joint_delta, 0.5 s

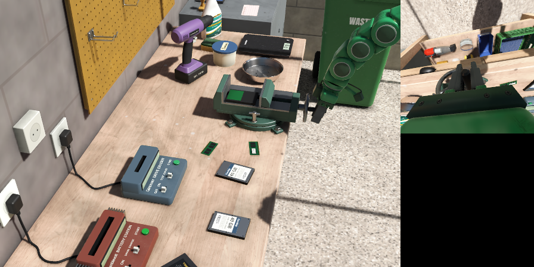R joints -10 8 23 25 -48 15 -7, 664 -36 52, 24 11 -97, -43 90 0, 19. Camera 102 1218 984, 52 -61 -60, -77 -64 -1

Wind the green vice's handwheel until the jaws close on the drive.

R476500537473484525428497
